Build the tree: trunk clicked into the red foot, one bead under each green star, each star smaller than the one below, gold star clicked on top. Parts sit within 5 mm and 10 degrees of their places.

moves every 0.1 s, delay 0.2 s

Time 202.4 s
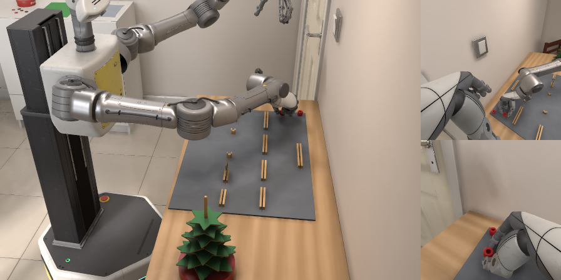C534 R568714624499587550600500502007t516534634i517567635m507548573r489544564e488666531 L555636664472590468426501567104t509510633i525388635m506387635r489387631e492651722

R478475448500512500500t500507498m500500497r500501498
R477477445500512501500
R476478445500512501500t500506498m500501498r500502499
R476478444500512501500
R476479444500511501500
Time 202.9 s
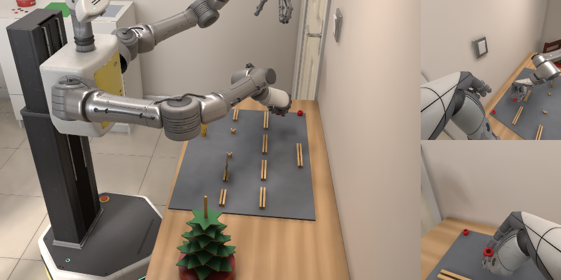C534 R560701601510586550598498482007t516534634i517567635m507548569r489545561e479653508 L555636664472590468426501567104t509510633i525388635m506387635r489387631e492651722

R476479444500511501500
R475480444499511501500
R475480444499511501500
R476480444500510501500
R476480444500510501500
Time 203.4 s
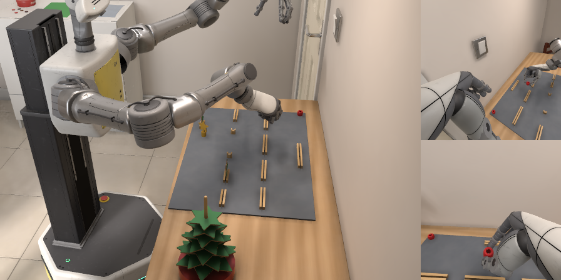C534 R548690570521586547592498461008t516534634i517567635m507549568r489547560e462644486 L555636664472590468426501567104t509510633i525388635m506387635r489387631e492651722

R476481443500511501500
R476481444500511501500
R476482444500511501500
R475482444500511501500t500507499
R475482443500511501500e457491486
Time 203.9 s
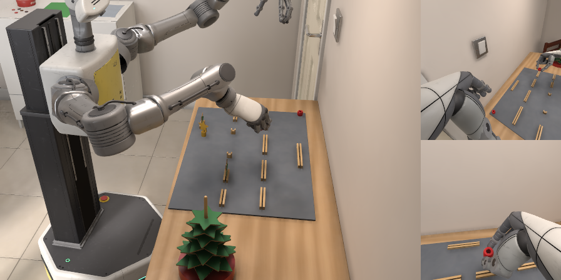C534 R537680540530586542583499444008t516534634i517567635m507549568r489547560e439638470 L555636664472590468426501567104t509510633i525388635m506387635r489387631e492651722

R476482444500511501500
R476482444500511501500t501507498
R476483445500511501500
R476482444499512500500
R475482444499512500500
